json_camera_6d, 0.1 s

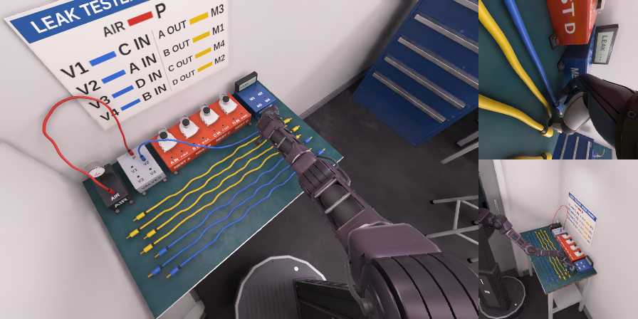R 149 -154 892, 60 14 78, -43 -77 47, 9, tips 13 24 90, 15 55 92, 5 36 62, -8 34 56, -18 33 50. Base. Camera 1525, 4 -45 -89
{"arm": {"position": [0.149, -0.154, 0.892], "rotation": [-0.674, 0.617, 0.405, -0.426, -0.773, 0.469], "gripper": 0.009, "thumb": [0.013, 0.024, 0.090], "index": [0.015, 0.055, 0.092], "middle": [0.005, 0.036, 0.062], "ring": [-0.008, 0.034, 0.056], "little": [-0.018, 0.033, 0.050]}, "base": [0.000, 0.000, 0.000]}

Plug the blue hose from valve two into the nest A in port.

{"arm": {"position": [0.150, -0.152, 0.893], "rotation": [-0.674, 0.617, 0.406, -0.426, -0.773, 0.470], "gripper": 0.002, "thumb": [0.015, 0.028, 0.091], "index": [0.016, 0.050, 0.092], "middle": [0.005, 0.036, 0.062], "ring": [-0.008, 0.034, 0.056], "little": [-0.018, 0.033, 0.050]}, "base": [0.000, 0.000, 0.000]}
